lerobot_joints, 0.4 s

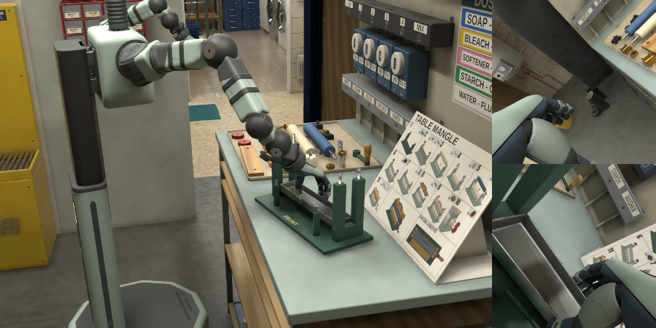R joints 119 51 -36 74 -43 -5 -50, 427 -597 918, 2 -11 -99, 99 13 1, 51, tips 12 8 104, 17 72 106, 3 72 105, -11 72 102. L joints 163 89 43 131 81 7 -49, 402 363 1108, 0 0 -100, -100 0 0, 81, tips 13 10 103, 18 -89 104, 3 -89 105, -11 -90 102. Torso joints 815. Base. Camera -229 -1885 1605, 32 87 -38, 93 -36 -3
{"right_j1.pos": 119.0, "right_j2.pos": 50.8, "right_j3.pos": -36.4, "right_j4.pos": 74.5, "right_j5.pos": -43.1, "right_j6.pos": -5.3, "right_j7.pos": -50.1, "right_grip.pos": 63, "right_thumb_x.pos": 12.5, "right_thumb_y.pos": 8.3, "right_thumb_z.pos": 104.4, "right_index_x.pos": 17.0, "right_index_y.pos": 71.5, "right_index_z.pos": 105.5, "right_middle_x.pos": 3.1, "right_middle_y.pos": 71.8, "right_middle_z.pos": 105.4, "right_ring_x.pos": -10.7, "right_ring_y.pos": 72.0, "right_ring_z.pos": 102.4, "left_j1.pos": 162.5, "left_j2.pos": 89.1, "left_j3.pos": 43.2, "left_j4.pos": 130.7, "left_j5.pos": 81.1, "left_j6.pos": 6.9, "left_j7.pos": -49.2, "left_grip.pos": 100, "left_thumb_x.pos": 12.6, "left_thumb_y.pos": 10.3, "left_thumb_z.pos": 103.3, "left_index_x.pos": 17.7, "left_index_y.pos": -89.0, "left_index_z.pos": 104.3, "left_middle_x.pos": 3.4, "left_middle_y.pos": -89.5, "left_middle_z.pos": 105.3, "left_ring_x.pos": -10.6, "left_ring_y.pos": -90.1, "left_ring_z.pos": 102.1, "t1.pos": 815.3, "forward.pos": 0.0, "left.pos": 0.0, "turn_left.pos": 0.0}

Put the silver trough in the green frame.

{"right_j1.pos": 118.4, "right_j2.pos": 51.0, "right_j3.pos": -35.9, "right_j4.pos": 74.3, "right_j5.pos": -43.1, "right_j6.pos": -4.9, "right_j7.pos": -50.3, "right_grip.pos": 44, "right_thumb_x.pos": 11.5, "right_thumb_y.pos": 30.3, "right_thumb_z.pos": 101.4, "right_index_x.pos": 17.7, "right_index_y.pos": 59.6, "right_index_z.pos": 105.0, "right_middle_x.pos": 3.3, "right_middle_y.pos": 64.9, "right_middle_z.pos": 104.4, "right_ring_x.pos": -10.5, "right_ring_y.pos": 68.9, "right_ring_z.pos": 102.3, "left_j1.pos": 162.5, "left_j2.pos": 89.2, "left_j3.pos": 43.2, "left_j4.pos": 130.7, "left_j5.pos": 81.1, "left_j6.pos": 6.9, "left_j7.pos": -49.2, "left_grip.pos": 100, "left_thumb_x.pos": 12.6, "left_thumb_y.pos": 10.3, "left_thumb_z.pos": 103.3, "left_index_x.pos": 17.7, "left_index_y.pos": -89.0, "left_index_z.pos": 104.3, "left_middle_x.pos": 3.4, "left_middle_y.pos": -89.5, "left_middle_z.pos": 105.3, "left_ring_x.pos": -10.6, "left_ring_y.pos": -90.1, "left_ring_z.pos": 102.1, "t1.pos": 815.3, "forward.pos": 0.0, "left.pos": 0.0, "turn_left.pos": 0.0}
